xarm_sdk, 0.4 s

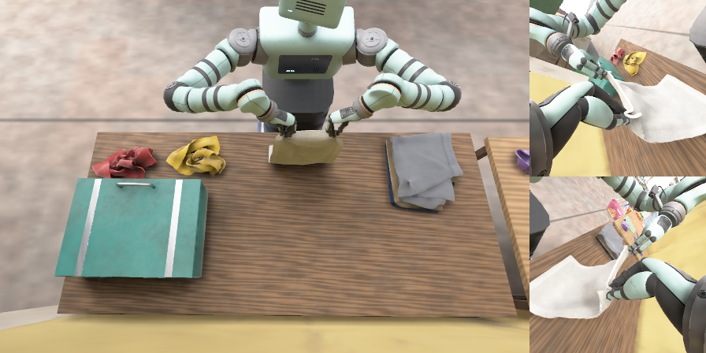R 440 -82 324, 14 1 -99, 3 100 1, 0, tips 12 33 106, 18 45 106, 5 46 107. L 439 80 324, 22 0 -97, -3 100 -1, 0, tips 13 -30 105, 18 -42 105, 4 -44 106. Base. Camera 872 -132 1135, -33 -1 -94, -1 100 -1
right.set_servo_cartesian([440.3, -81.7, 323.7, 179.4, 7.8, 178.3])
right.set_gripper_position(3)
right.move_thumb(12.5, 32.9, 106.1)
right.move_index(17.8, 45.3, 106.1)
right.move_middle(4.8, 46.4, 106.9)
left.set_servo_cartesian([439.2, 79.9, 323.9, -179.4, 12.8, -177.9])
left.set_gripper_position(1)
left.move_thumb(12.6, -30.3, 105.3)
left.move_index(17.6, -42.5, 105.5)
left.move_middle(4.4, -43.5, 105.8)
base.move(0.0, 0.0, 0.0)

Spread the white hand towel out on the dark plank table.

right.set_servo_cartesian([481.6, -80.7, 283.8, 179.4, 9.1, 178.1])
right.set_gripper_position(0)
right.move_thumb(17.9, 73.4, 84.1)
right.move_index(15.6, 20.6, 92.9)
right.move_middle(4.1, 30.2, 97.8)
left.set_servo_cartesian([481.6, 81.0, 284.2, -179.3, 14.2, -177.8])
left.set_gripper_position(0)
left.move_thumb(17.1, -67.4, 84.4)
left.move_index(15.4, -19.5, 92.6)
left.move_middle(4.1, -30.4, 97.9)
base.move(0.0, 0.1, 0.0)
